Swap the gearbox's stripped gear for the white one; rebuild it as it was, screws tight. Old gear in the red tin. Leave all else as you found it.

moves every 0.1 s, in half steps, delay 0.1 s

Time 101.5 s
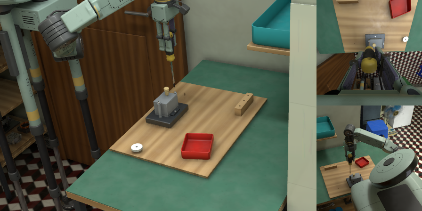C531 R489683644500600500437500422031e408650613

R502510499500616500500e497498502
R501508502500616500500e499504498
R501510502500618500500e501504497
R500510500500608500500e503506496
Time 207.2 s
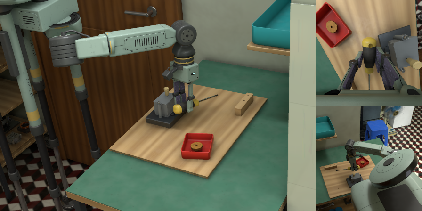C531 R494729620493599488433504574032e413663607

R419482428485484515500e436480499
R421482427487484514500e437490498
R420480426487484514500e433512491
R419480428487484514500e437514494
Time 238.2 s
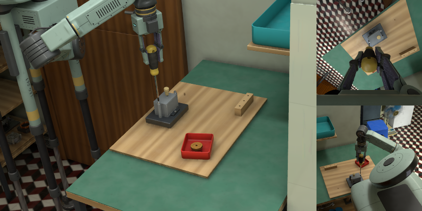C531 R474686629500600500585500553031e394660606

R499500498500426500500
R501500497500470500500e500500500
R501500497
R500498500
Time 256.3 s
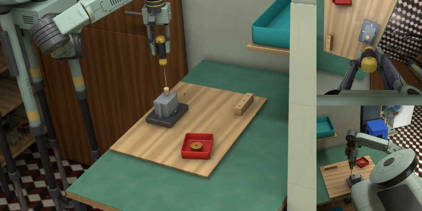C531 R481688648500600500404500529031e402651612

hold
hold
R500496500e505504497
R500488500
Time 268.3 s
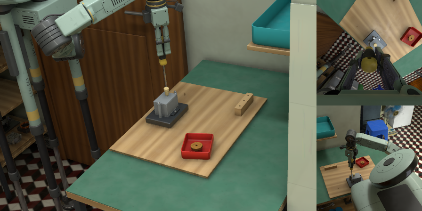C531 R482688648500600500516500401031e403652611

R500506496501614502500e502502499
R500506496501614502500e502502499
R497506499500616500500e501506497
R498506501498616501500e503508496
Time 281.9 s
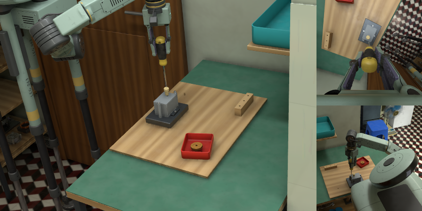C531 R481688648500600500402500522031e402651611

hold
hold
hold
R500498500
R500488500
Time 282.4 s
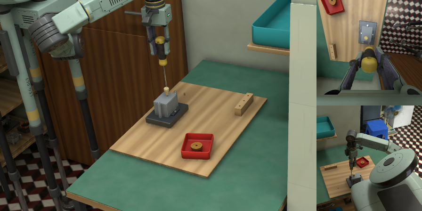C531 R481688648500600500409500542031e401650612

R500486500
R501490502500492500500
R500496500500452500500
R502500499500406500500
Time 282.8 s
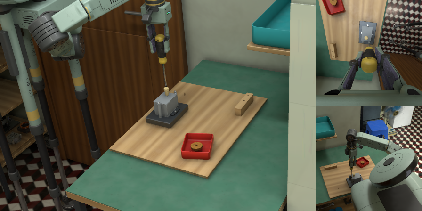C531 R481686648500600500408500540031e402650612

R503502498500380500500
R503500501500374500500e531540485
R501500502500378500500e518518495
R503500501500376500500e507502501
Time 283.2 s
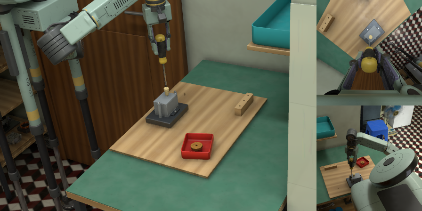C531 R481686648500600500406500465031e407659608

R503500501500376500500e505500502
R502500503500378500500e501496502
R502500503500374500500e503500501
R499500503500374500500e501498502
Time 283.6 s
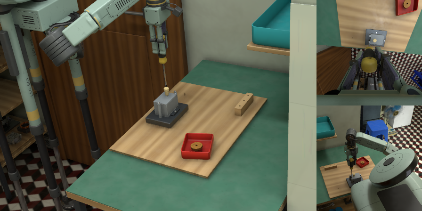C531 R482686648500600500467500405031e408659608

R499500503500376500500e500502500
R499498503500378500500e498498501
R499498503500378500500e500500500
R498500501500378500500e497500499
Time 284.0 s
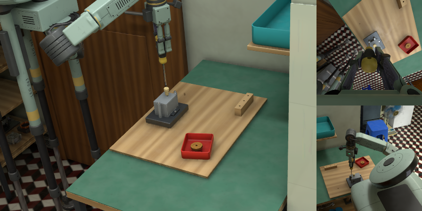C531 R482686649500600500554500416031e409659608

R497500502500374500500e499502498
R496500500500374500500e497500499
R497500499500376500500e499502498
R497500499500376500500e500500500
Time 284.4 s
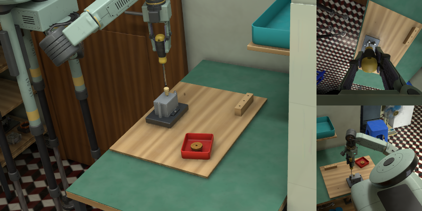C531 R481686649500600500599500490031e408659608

R497500499500378500500e500502500
R497500499500374500500e498498501
R499500498500376500500e500500500
R499498498500382500500e503504498
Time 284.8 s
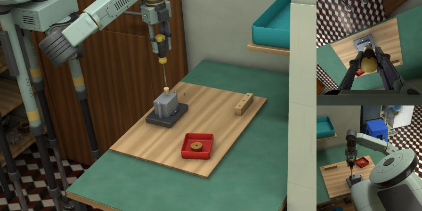C531 R481687649500600500571500570031e408660608

R499500498500428500500
R501500497500470500500
R500500500
hold
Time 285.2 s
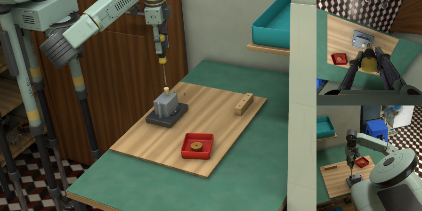C531 R481687648500600500523500597031e409661607

hold
hold
R500502500
R501506502
R501510502
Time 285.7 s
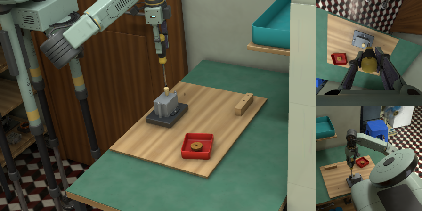C531 R481687648500600500523500597031e409661607

R500510500500506500500
R500506500500548500500e482476508
R501506502500592500500
R502508503500618500500
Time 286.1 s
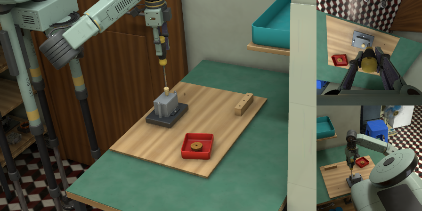C531 R481688648500600500534500594031e407660607

R501508502500620500500e479462516
R501508502500624500500e491480509
R504508500501618502500e500494504
R504508500501594502500e505508497
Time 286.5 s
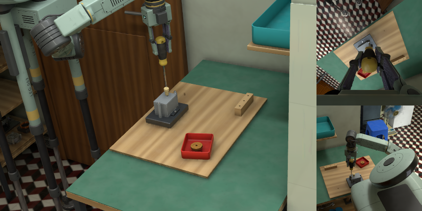C531 R481688649501600500594500535031e403652611

R503508498501568502500e505508497
R500508500500554500500e497496502
R500508500500554500500e497500499
R500508500500552500500e503508496
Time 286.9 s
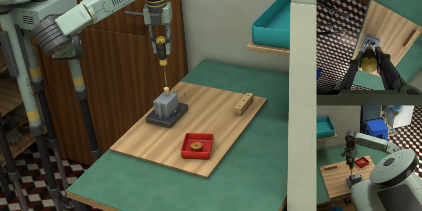C531 R482688649500600500598500479031e403651611

R502508499501552502500e501504497
R502508499501550502500e504510495
R501508502500550500500e504508495
R500508500500552500500e496498500
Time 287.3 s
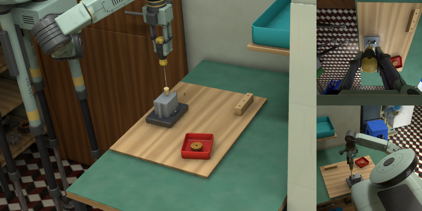C531 R482688649500600500584500445031e404652611

R501508497503552501500e497500499
R501508497503552501500e502510495
R502508499501552502500e503506496
R500508500500552500500e504510495
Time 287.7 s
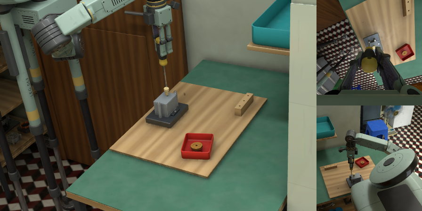C531 R482688649500600500558500418031e403652611

R501508502500552500500e503508496
R501506497503552501500e497498502
R501506497503552501500e497500499
R500508500500552500500e502510495
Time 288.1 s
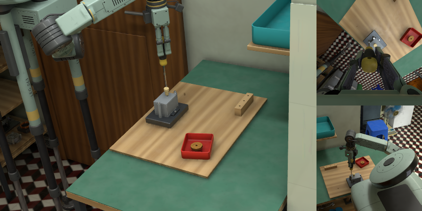C531 R482688649500600500523500403031e404651611

R500508500500552500500
R502508499501552502500e497496502
R501508497503552501500e500508496
R499506498502552499500e500506496
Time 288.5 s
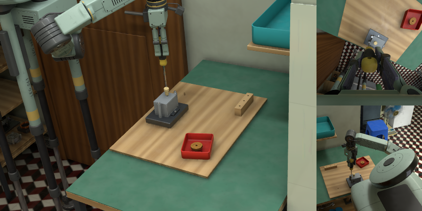C531 R482689648500600500486500401031e403651612

R499506498502552499500e500508496
R501506502500554500500e503510494
R501506502500552500500
R499506498502538499500
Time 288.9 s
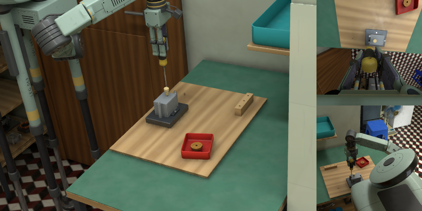C531 R482689648500600499450500413031e404652611

R499506498502528499500
R499506498502520499500e499504498
R503506501501518502500e506512494
R503506501501520502500e508516493
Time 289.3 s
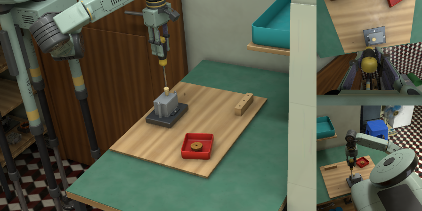C531 R482689648500600500433500425031e402651612

R499506498502520499500
R500500500500494500500e496496500
hold
hold
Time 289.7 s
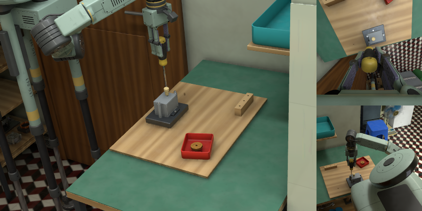C531 R482688648500600500428500430031e403652611

hold
hold
R500494500
R500488500
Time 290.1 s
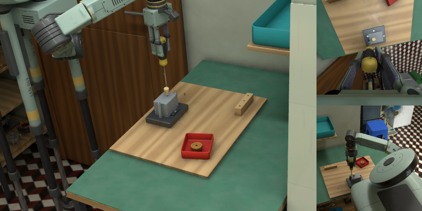C531 R482688648500600499431499428031e403651611

R500488500
R500492500500492500500
R501492497502452499500
R502486499502410499500
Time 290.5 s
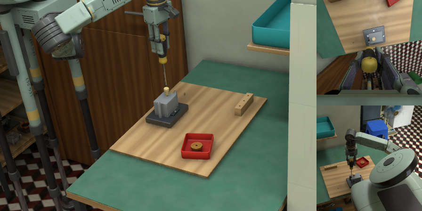C531 R482686648500600499435499424031e404651612

R502484499502386499500
R506486499500384500500e524522494
R509492500498384501500e511498503
R511496499498384501500e509496504
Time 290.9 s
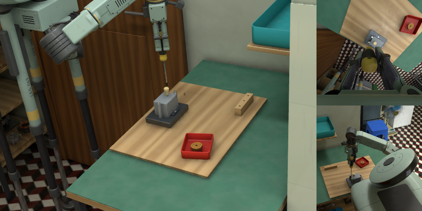C531 R483683648500600501508501400031e409658609

R510496494499382498500e512504500
R514498492500382500500e507500501
R514498492500382500500e512504500
R514498492500384500500e512504500
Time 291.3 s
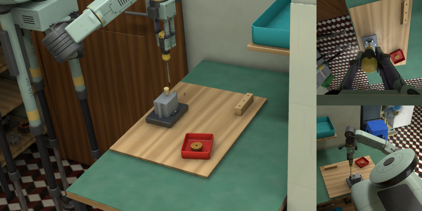C531 R485683646500600500580500440031e411658609

R514496492500382500500e505498502
R507498492499384498500e504496503
R504500495499384498500e503502501
R506502494500384500500e501498502
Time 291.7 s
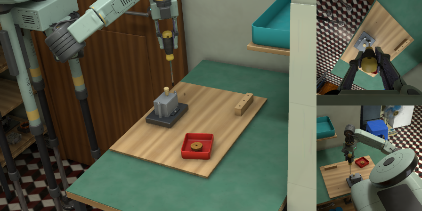C531 R488682645501600500598499520031e413658609

R505506497498382501500e499494503
R502510499498382501500e499504498
R496514497499380498500e497510495
R499512498500392500500e501514493
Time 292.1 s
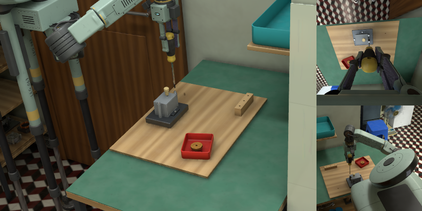C531 R488684644500600500550500587031e413658609

R499508498500428500500e502512495
R500502500500472500500
R499500498
hold
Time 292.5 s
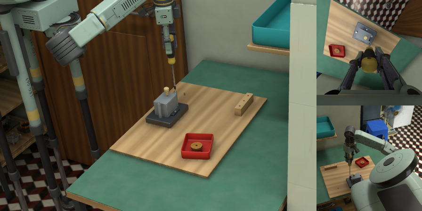C531 R488685644501600500510500600031e413661608

hold
R498504501
R496508500
R497510499
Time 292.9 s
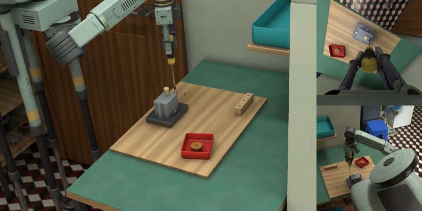C531 R488686644501600500510500600031e413661608

R500510500500506500500
R501508502500546500500
R503506501501590502500
R501504502501614502500e474450519
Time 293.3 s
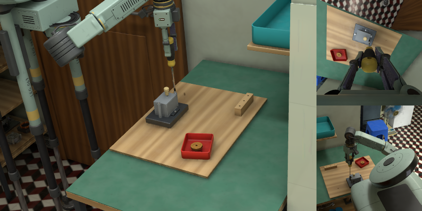C531 R488688644501600500531500595031e412660608

R503506501501616502500
R499508503500618500500e488474511
R502508503498618501500e503500501
R502506499501618502500e503500501
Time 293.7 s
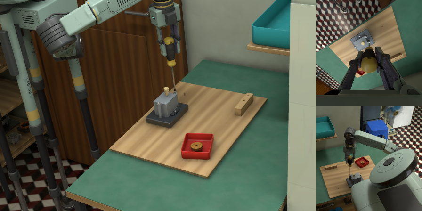C531 R488688645501600500592499540031e407652612

R504506500501618502500e503498501
R503506498501616502500e503504498
R503506498501618502500e504502500
R503506496501620502500e500502500
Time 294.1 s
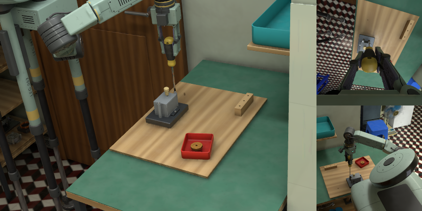C531 R489688645501600500590499457031e408651612

R503506496501618502500e503506498
R499506498500618500500e504508495
R499506498500618500500e499502498
R501506497501618502500e500500500
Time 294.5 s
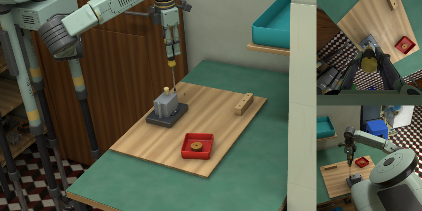C531 R489688644501600500528500404031e408652612

R501506497501618502500e500500500
R501506497501618502500e500500500
R497506499500618500500e498506497
R499506498501620502500e500508496
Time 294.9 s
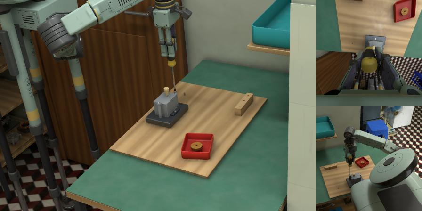C531 R489688643500600500446500416031e408651612

R499506498501616502500e496502497
R499506498501618502500e496502497
R496506500500616500500e495502498
R496506500500620500500e493502499
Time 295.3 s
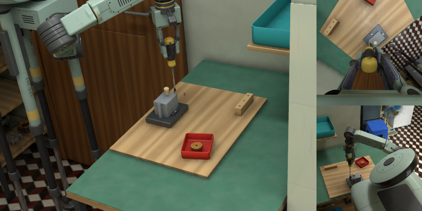C531 R489688643500600500401500484031e408651612

R497506502500612500500
R500506500501572502500
R500506500500526500500
R499506498500504500500
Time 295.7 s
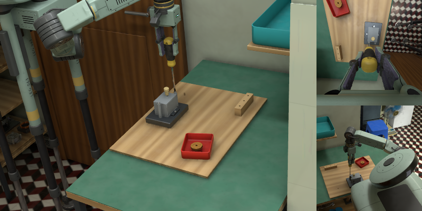C531 R488688643500600500411500546031e405649613

hold
R500504500
R500496500
R500488500
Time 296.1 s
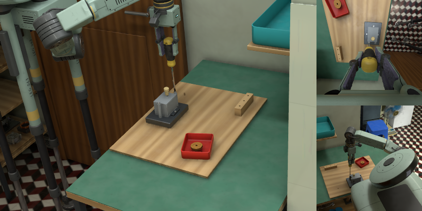C531 R488688643501600500412500547031e405648613

R500486500
R500492500500490500500
R502498499500450500500e516528484
R503500498500406500500
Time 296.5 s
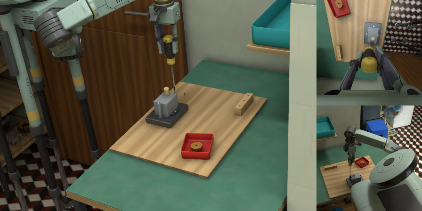C531 R488686643500600500409500542031e405648614

R503500498500380500500
R504500503498378501500
R505500504498376501500e520528491
R503500501500378500500e511514496
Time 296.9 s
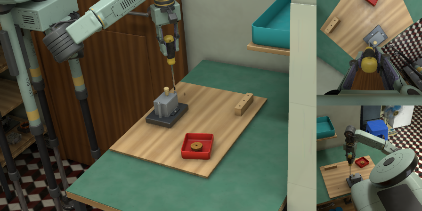C531 R489686643500600500409500460031e411658609

R500500500500378500500e505508497
R501500502500376500500e500498500
R504498503500376500500e499494503
R502498503500378500500e501500502
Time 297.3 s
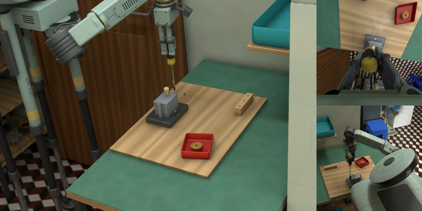C531 R489686643500600500473500404031e413659609

R500500504500374500500e500502500
R499500503500376500500e499502498
R499498503500374500500e499500498
R497500504500374500500e496496500
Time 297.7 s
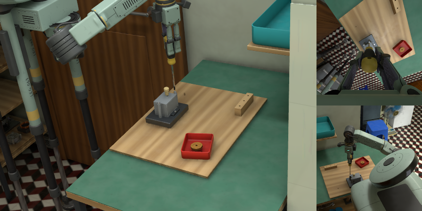C531 R489686644500600500558500419031e413659609

R497500504500376500500e494496501
R496500500500374500500e497502499
R497500499500374500500e496504497
R497500499500376500500e499504498
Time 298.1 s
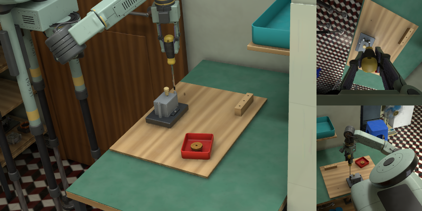C531 R489686644500600500600500496031e413659609

R497498499500376500500e499502498
R497498499500374500500e496498500
R498500497500376500500e494494501
R495500498499386498500e496498500
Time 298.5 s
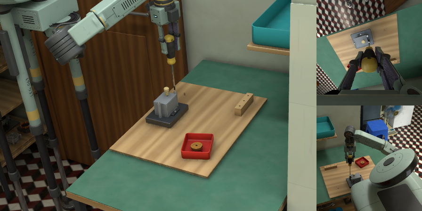C531 R488686644500600501566500575031e412659609

R496500500499424498500
hold
hold
hold
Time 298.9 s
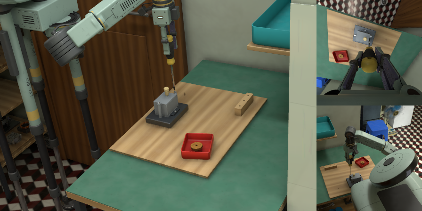C531 R487686644501600500528500596031e412660608

R500502500500500500500
R500506500
R500510500
R500510500500508500500
R501506502500548500500
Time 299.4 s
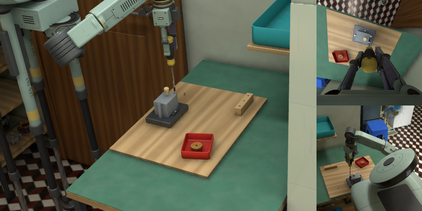C531 R487687644501600500528500596031e412661608

R504504503501594502500e479456516
R504506503501620502500
R502508503500624500500e482462517
R503508501500624500500e497488506
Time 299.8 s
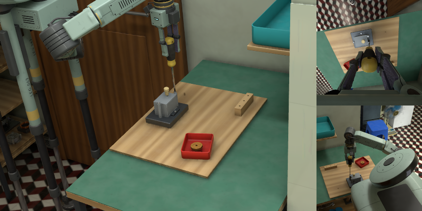C531 R488688644500600500574499567031e408654611

R506508499501622502500e503498501
R506508499501624502500e505506497
R502508499500624500500e503506498
R502508499500622500500e497502499
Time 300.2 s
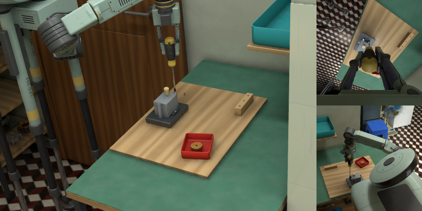C531 R489688645500600500599500483031e408651612

R502508499500624500500e500502500
R504508495501626502500e503506498
R502506495503622501500e501504497
R501506493503624501500e498502497
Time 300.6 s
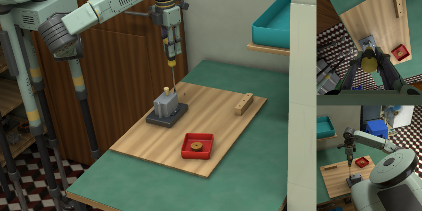C531 R489688644501600500549499413031e408652612

R499506498500624500500e500506496
R497506499500622500500e501506497
R497506499500622500500e496500500
R497506495503626501500e499504498
